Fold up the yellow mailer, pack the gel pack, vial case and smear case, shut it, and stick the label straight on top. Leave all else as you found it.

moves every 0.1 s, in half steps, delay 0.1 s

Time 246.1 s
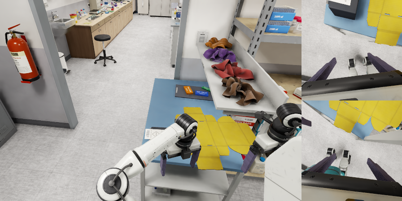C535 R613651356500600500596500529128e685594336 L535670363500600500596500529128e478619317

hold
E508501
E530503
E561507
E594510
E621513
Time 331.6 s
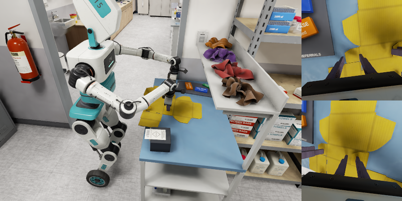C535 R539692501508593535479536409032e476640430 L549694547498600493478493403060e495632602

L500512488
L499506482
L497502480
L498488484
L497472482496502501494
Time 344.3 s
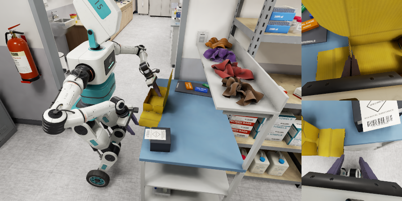C535 R482697449531592524470534411060e410617381 L526694542549586487475500403002e483633625

R504526514
R508488525502500498500
R510460527504500497500
R511444531510498496500
R517434544517494493500
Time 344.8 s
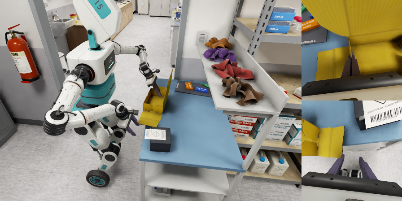C535 R483697452533590528471538412059e411619381 L526694542549586488475500403002e483633625

R523434553521492493500
R537446553521486493500
R551454553523480490500
R559462554525478490500
R563470553525480492500e558510507
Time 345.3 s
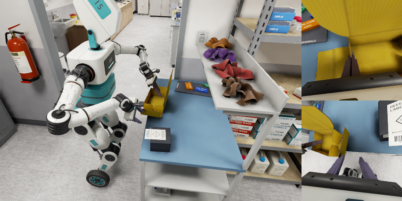C535 R494681467533578552488559420060e416619382 L526694542549586488475500403002e483633625

R561482555523486494500
R558490558517494495500
R545494558512498496500
R535492557508500497500 L498516500500502502500
R527492555
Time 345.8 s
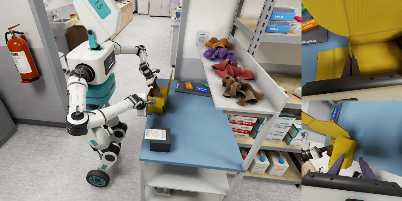C535 R506678481532568566497570429060e430623384 L526694542549586488475500403002e483633625

R520492552
R515496546496502501500
R513500543492502501500
R510512535483504505500e559490529
R504522528471506509500
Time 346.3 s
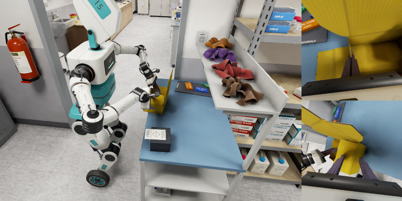C535 R511677493532571563495567426060e444625390 L526694542549586487475500403002e483633625

R503520518461508510500
R502516510455510509500
R501514504453512507500
R500514502452512505500
R498514500452512503500
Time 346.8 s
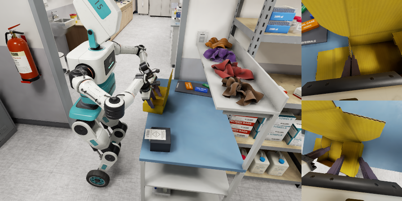C535 R511680497530591529484535408060e465618405 L526694542549586487475500403002e483633625

R498520500452512501492
R498532498457512497500
R497542494464510491487
R496548488470508490500
R498552484476508490493 L498518502
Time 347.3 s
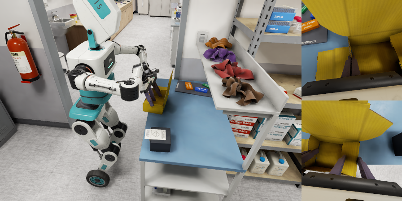C535 R511680497540591491474502403050e481610429 L526694542550586487475500403002e483633625

R497560480474510492500
R496564474473512496484
R506504501500500502500 L506506501500500502500
hold
R507508505497500505505
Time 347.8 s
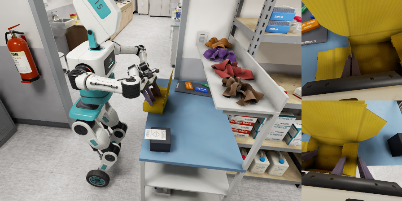C535 R511679496548587490474503403041e481609429 L527694542550586487475500403002e482633626

hold
hold
hold
hold
hold
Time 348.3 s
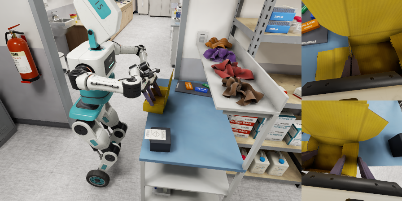C535 R511680497547588488474500404050e482609431 L527694542550586487474500403002e483633625

hold
hold
hold
R502504498
hold
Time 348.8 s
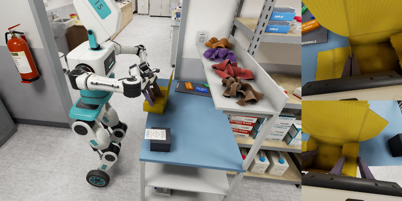C535 R511680497546588487474500404050e482609432 L527694542550586487474500403002e483633625

hold
hold
hold
hold
R495492495504498501478 Le499496496
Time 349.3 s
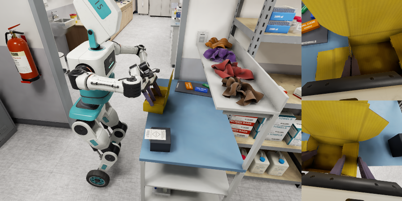C535 R511680497546588487474500404050e482609432 L527694542550586487474500403002e483633625

R488480490507494503491
R480474487509494503500
R472472486511494504500
R461470486511494508500
R453474487510496511497
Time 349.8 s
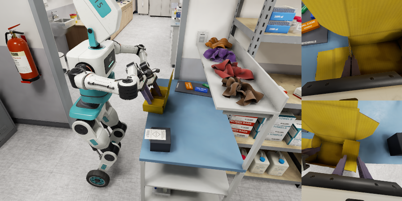C535 R506673494544590496478507403041e478606424 L527694542550586487474500403002e482632625

R445484498508498511500
R437492512506500513494
R432498519504500514500
R436500518502500514500
R463500512
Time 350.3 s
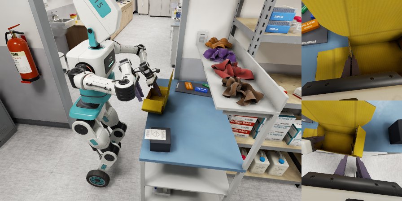C535 R487670497533594503479510403035e476604421 L527694542550586487474500403002e483632625

R488500504
hold
hold
hold
hold
R512502500509528505500
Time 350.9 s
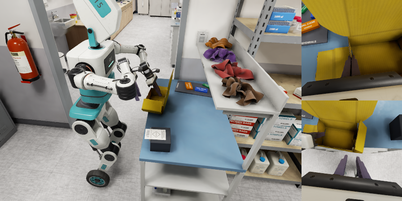C535 R486670497532595503478510403035e477604421 L527694542550586487474500403002e482632625

R522504501517558507503
R524504500517568507500
R522502501517566507500
R523502503517566507500
R524504500517566507508
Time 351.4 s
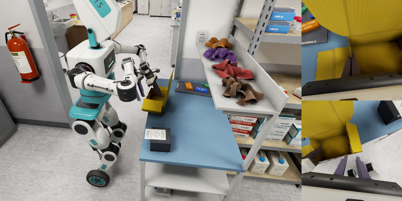C535 R491670498527596501431520430038e478608422 L527694542550586487474500403002e482632625

R524504500519566507500
R526506500519566507527
R532508497515562506500e499510496
R537512492513558506534e499508496
R537514490511548504500
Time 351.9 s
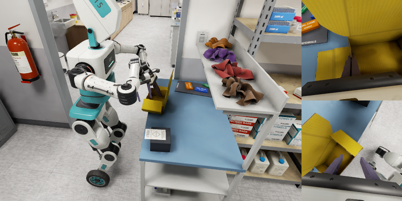C535 R499672497521598502403521486080e477611421 L527694542549586487474500403002e482632625

R535514489509540503536
R535512489509536503500
R533516491509534503500
R521524495504520501500
R510532496502506500500
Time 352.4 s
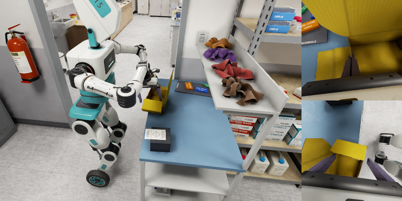C535 R508676494518598503404517524127e477615420 L527694542550586487474500403002e483632625

R506534499
R504530499
R504518501
R502512500
hold
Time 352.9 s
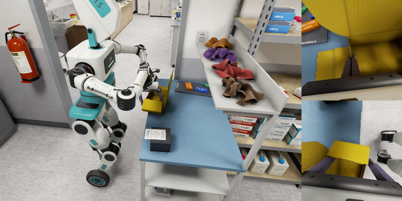C535 R509682495520598503405518525127e476618420 L527694542550586487474500403002e483632625

hold
hold
L500504498500500500510
L500504498500500500516
hold
R500510498
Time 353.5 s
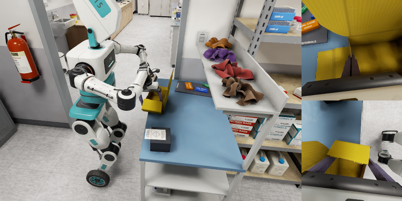C535 R509682495521598503405519525127e476618420 L527694542549586487474500403016e483633625

hold
L502500500
L502496500
L502494500
hold
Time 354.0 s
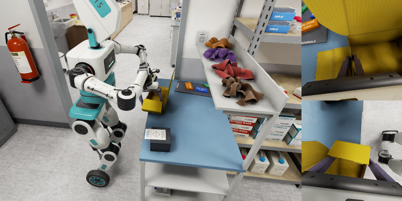C535 R509682495521598503405519525127e476618420 L527694542550586487474500403018e483633625

hold
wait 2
R496510499
R494510499
R492510499
R490510498
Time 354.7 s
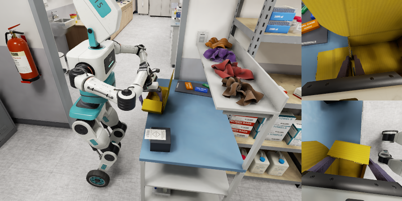C535 R509682495521598503405519525127e476618420 L527693542550586487474500403018e483632625

hold
hold
hold
L500504502500500502500
L500506502501498504482
hold
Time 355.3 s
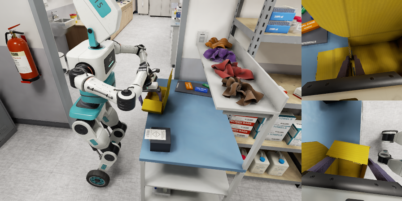C535 R508682495521598503405519525127e476618420 L527694542549586487474500403018e483632625

hold
hold
hold
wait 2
L502506500
R496504499499498506486 L502512500
